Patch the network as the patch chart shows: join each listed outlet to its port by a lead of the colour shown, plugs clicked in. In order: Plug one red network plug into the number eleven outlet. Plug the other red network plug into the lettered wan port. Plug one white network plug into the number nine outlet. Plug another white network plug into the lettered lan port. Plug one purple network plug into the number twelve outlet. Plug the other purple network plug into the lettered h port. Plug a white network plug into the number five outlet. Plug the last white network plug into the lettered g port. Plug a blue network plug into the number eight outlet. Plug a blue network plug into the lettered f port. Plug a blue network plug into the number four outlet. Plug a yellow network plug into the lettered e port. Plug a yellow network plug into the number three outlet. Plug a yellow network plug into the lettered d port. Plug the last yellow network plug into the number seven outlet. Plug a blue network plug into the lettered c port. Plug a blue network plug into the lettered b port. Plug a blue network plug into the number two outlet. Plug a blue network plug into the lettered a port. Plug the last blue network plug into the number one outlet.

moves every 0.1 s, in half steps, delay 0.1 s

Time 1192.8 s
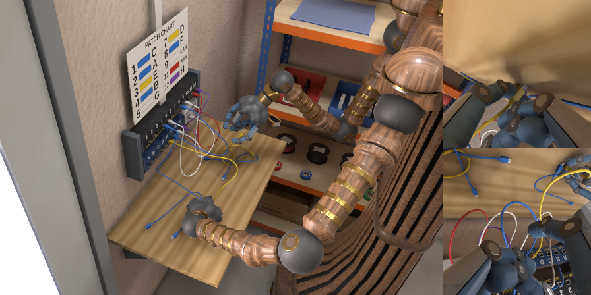C541 R522752561439579491435444448000t500520650i534500679m500476607r466500679e644762584 L502806509516561578470578445000t500479647i515500681m500525604r489500680e560710396

R535520557504520496500
R533518555502518496500
R532516549504516498500t500506494
R532516545504514498500
R530512540504514498500t500506495
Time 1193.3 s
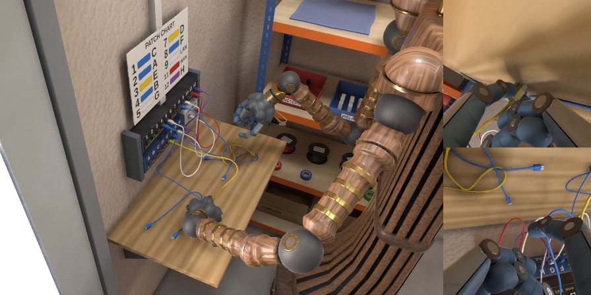C541 R531758577441581504425447459000t500520649i534500679m500475606r466500679e656764580 L502806509516561578470578445000t500479646i515500681m500524605r489500680e560710396

R527510534504512498500
R525510528502510498500t500506493
R518506522502508498500t500506491
R514504517502506498500
R511502511
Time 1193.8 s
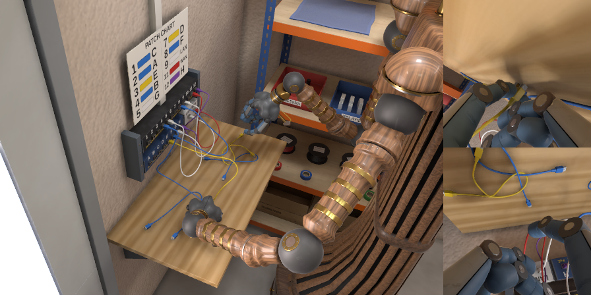C541 R538761586443582511421450466000t500520650i534500679m500476607r466500679e662764577 L502806509516561578470578445000t500479647i515500681m500525604r489500680e560710396

hold
R504500502t500506494
hold
Rt500506495
Rt500506494
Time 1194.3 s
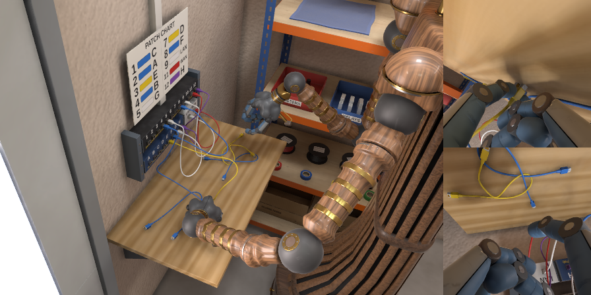C541 R539761588444582513420450467000t500520650i534500679m500476606r466500679e663765577 L502806509516561578470578445000t500479646i515500681m500524605r489500680e560710396

Rt500506493 L502498502
Rt500506491 L502490500
L502480498
L499468494e501488490
L499454490e505482484
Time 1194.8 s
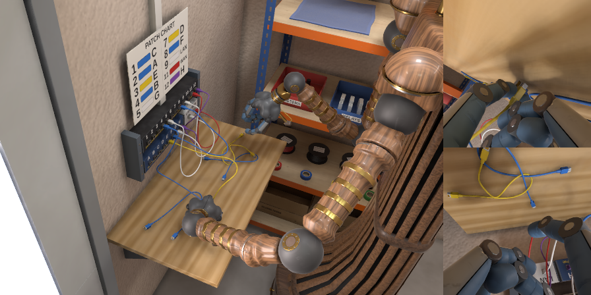C541 R539761588444582513420450467000t500520649i534500679m500476607r466500679e663765577 L502804508516561578470578445000t500479647i515501681m500525604r489502680e560708395

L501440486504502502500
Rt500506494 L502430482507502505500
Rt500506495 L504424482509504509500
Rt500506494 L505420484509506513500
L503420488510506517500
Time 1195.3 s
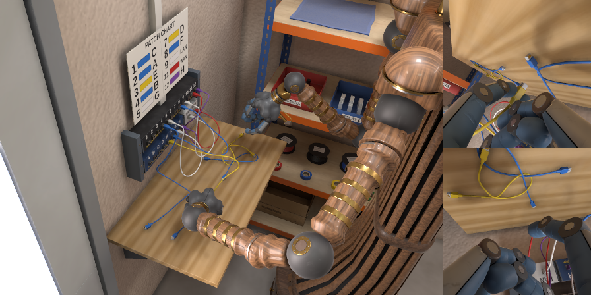C541 R539761588444582513420450467000t500520651i534500679m500475606r466500679e663764577 L502787504515559580466579448000t500479646i515501681m500524605r489502680e564701387

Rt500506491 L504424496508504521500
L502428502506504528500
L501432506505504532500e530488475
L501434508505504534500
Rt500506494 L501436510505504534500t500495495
